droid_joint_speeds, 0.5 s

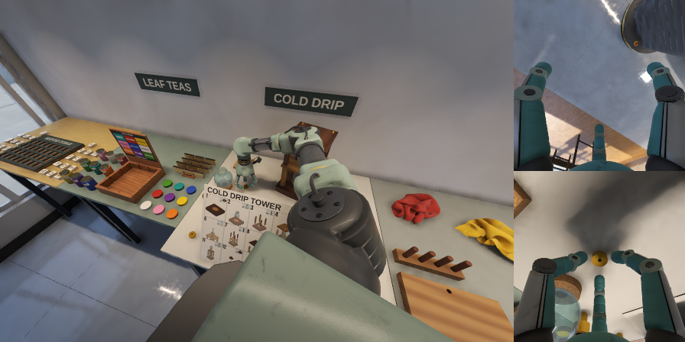R joints 55 66 -78 72 105 -78 -105, 448 -543 33, 0 0 -100, -68 74 0, 42, tips 0 -29 146, 25 14 147, -25 15 147. L joints 110 26 67 127 32 109 79, 95 539 373, 0 0 -100, 0 -100 0, 142, tips 0 82 147, 71 -41 147, -71 -41 147. Torso joints 414. Base. Head -57 43. Camera 70 -70 694, 40 -61 -69, -84 -55 0

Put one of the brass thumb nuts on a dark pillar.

[-0.04, -0.03, 0.01, -0.05, -0.02, 0.05, -0.04, 0.70, 0.000, 0.000, 0.000, 0.000, 0.000, 0.000, 0.000, 0.000, 0.000, 0.00, 0.00, 0.00, 0.00, 0.00, 0.00, 0.00, 0.00, 0.000, 0.000, 0.000, 0.000, 0.000, 0.000, 0.000, 0.000, 0.000, 0.000, 0.000, 0.000, 0.000, 0.00, 0.00]
